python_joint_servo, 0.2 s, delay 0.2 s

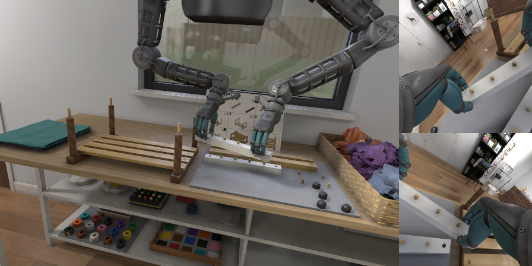R joints -10 20 -84 102 -44 -92 108, 113 -11 135, 1 0 -100, 94 -34 1, 31, tips 15 20 125, 21 65 125, 4 65 125, -12 65 122. L joints 7 61 -89 119 -37 -49 92, 187 188 134, 1 -1 -100, -94 35 -1, 31, tips 15 -23 124, 20 -68 125, 4 -69 125, -13 -69 122. Torso joints 710. Base. Camera 987 134 426, -93 -19 -31, -22 97 8
right.servo_j([-0.180, 0.351, -1.468, 1.781, -0.774, -1.608, 1.888])
right.gripper.move(0.031)
right.move_thumb(0.015, 0.020, 0.125)
right.move_index(0.021, 0.065, 0.125)
right.move_middle(0.004, 0.065, 0.125)
right.move_ring(-0.012, 0.065, 0.122)
left.servo_j([0.118, 1.072, -1.552, 2.069, -0.643, -0.857, 1.612])
left.gripper.move(0.031)
left.move_thumb(0.015, -0.023, 0.124)
left.move_index(0.020, -0.068, 0.125)
left.move_middle(0.004, -0.069, 0.125)
left.move_ring(-0.013, -0.069, 0.122)
torso.move(0.710)
base.move(0.000, 0.000, 0.000)

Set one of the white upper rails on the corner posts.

right.servo_j([-0.384, 0.349, -1.364, 1.987, -0.907, -1.842, 1.942])
right.gripper.move(0.016)
right.move_thumb(0.017, 0.044, 0.119)
right.move_index(0.020, 0.052, 0.121)
right.move_middle(0.004, 0.060, 0.123)
right.move_ring(-0.012, 0.062, 0.121)
left.servo_j([0.322, 1.082, -1.598, 2.271, -0.310, -0.819, 1.152])
left.gripper.move(0.016)
left.move_thumb(0.017, -0.045, 0.119)
left.move_index(0.021, -0.057, 0.123)
left.move_middle(0.004, -0.062, 0.123)
left.move_ring(-0.012, -0.065, 0.121)
torso.move(0.709)
